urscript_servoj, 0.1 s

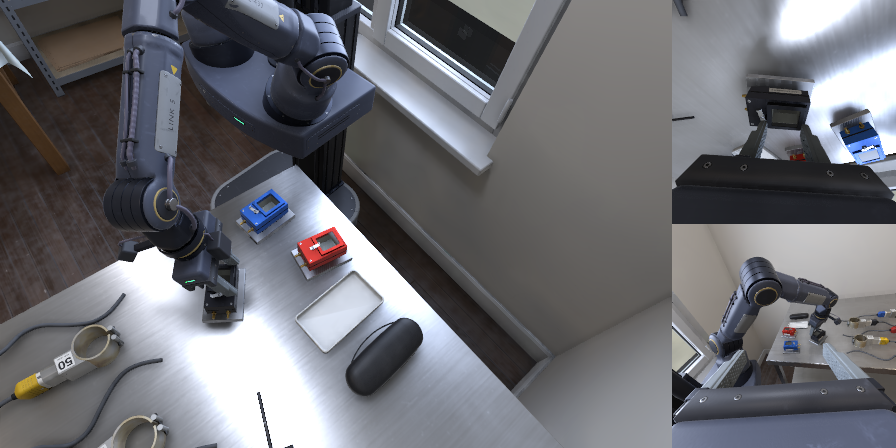R joints -16 13 -13 94 54 88 83, 394 -45 371, -17 93 -32, 98 14 -13, 110. L joints -24 56 -69 84 16 65 -76, 462 401 65, -25 23 -94, -67 -74 0, 47. Torso joints 477. Camera 586 715 712, -43 -34 -84, -69 72 6
servoj([-0.2752, 0.2229, -0.2238, 1.6476, 0.9339, 1.5273, 1.4410]) # right
rq_move(0) # right
servoj([-0.4110, 0.9796, -1.1988, 1.4590, 0.2756, 1.1322, -1.3224]) # left
rq_move(146) # left
set_torso([0.477])

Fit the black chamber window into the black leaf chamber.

servoj([-0.2755, 0.2229, -0.2236, 1.6467, 0.9339, 1.5274, 1.4420]) # right
servoj([-0.4096, 0.9813, -1.1973, 1.4610, 0.2765, 1.1297, -1.3226]) # left
rq_move(111) # left
